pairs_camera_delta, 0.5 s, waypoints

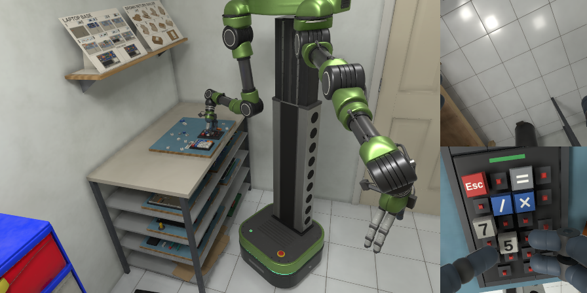R -51 -97 1916, 12 84 53, 38 -54 76, 25, tips 0 -22 129, 12 21 131, -12 21 131. L 439 219 769, 10 86 50, 77 -38 51, 126, tips 0 75 145, 12 -74 147, -12 -74 147. Base. Camera 906, -10 -86 -49

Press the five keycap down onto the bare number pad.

R: position x=+7 y=+2 z=+16 rotation rx=+4.7 ry=+0.6 rz=-1.9 thumb thumb_x=+0 thumb_y=+0 thumb_z=+0 index index_x=+0 index_y=-1 index_z=+0 middle middle_x=+0 middle_y=+0 middle_z=+0 | L: position x=+0 y=+0 z=+0 | base forward=+0 left=+0 turn_left=+0.0
